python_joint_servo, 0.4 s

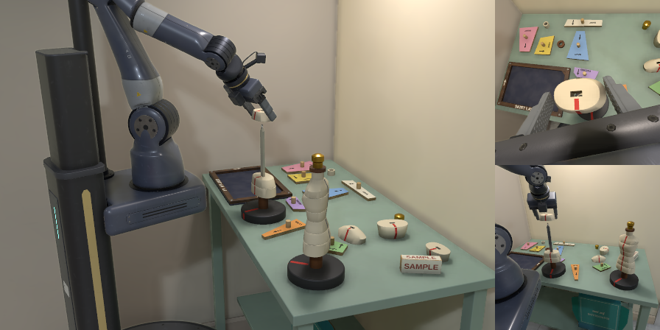R joints 46 -12 127 41 47 105, 327 -123 308, 61 5 -79, 9 -100 0, 74. Torso joints 487. Base. Camera -508 -1314 638, 52 79 -31, 83 -56 -2
arm.servo_j([0.800, -0.207, 2.210, 0.710, 0.820, 1.839])
arm.gripper.move(0.074)
torso.move(0.487)
base.move(0.000, 0.000, 0.000)

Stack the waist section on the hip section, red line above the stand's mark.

arm.servo_j([0.802, -0.183, 2.233, 0.740, 0.786, 1.793])
arm.gripper.move(0.068)
